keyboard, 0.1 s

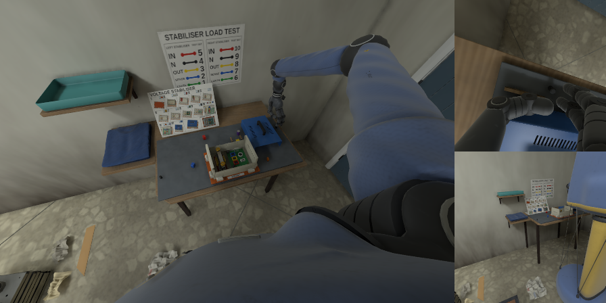R 332 751 864, 6 99 -10, 52 -12 -84, 24, tips 0 22 139, 15 73 178, -15 64 178. Base. Head -17 53. Camera 1587, 0 80 60, 100 0 0

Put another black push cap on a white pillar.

> x1 thumb 0 0 1 index 0 -4 0
